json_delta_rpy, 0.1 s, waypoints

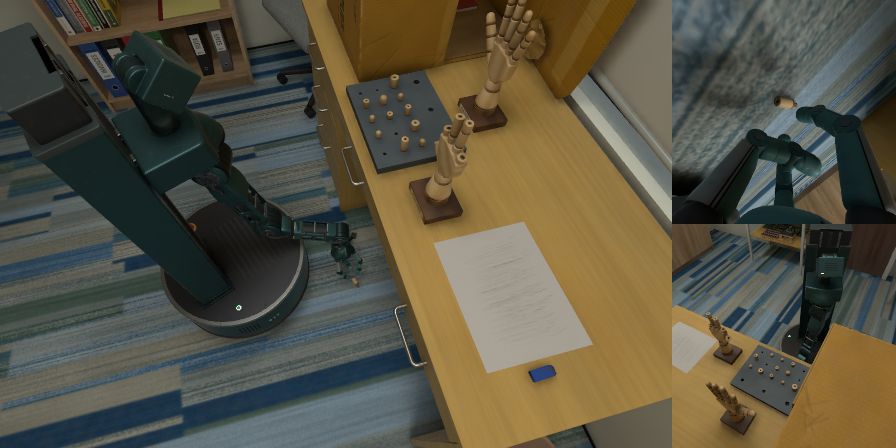R 351 -257 59, -6 -56 -83, -11 -82 56, 38, tips 0 30 106, 22 13 153, -22 13 153. Base. Camera -1 -719 1512, 26 41 -87, 81 -59 -3

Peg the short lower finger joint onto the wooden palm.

{"arm": {"position": {"x": 2.3, "y": 8.3, "z": -8.1}, "rotation": {"roll": -0.2, "pitch": 0.0, "yaw": 1.0}, "thumb": {"thumb_x": 0.0, "thumb_y": -0.7, "thumb_z": 0.5}, "index": {"index_x": 0.4, "index_y": 0.5, "index_z": 0.1}, "middle": {"middle_x": -0.2, "middle_y": -0.6, "middle_z": 0.0}}}
